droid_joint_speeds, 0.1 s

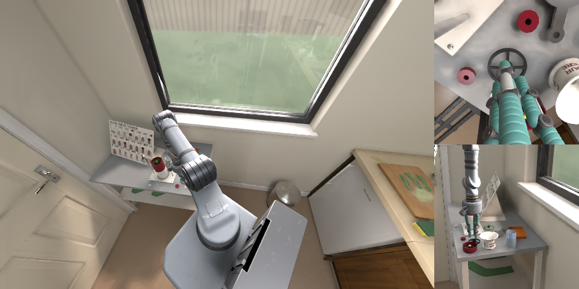R joints 27 -9 75 108 5 -4 -48, 494 -168 46, 0 0 -100, 46 -89 0, 25. Torso joints 939. Base. Camera -13 105 991, 40 -53 -75, -80 -60 0

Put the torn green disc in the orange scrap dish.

[-0.10, -0.07, -0.65, 0.51, 0.20, 0.17, -0.11, 0.81, 0.000, 0.000, 0.000, 0.00]
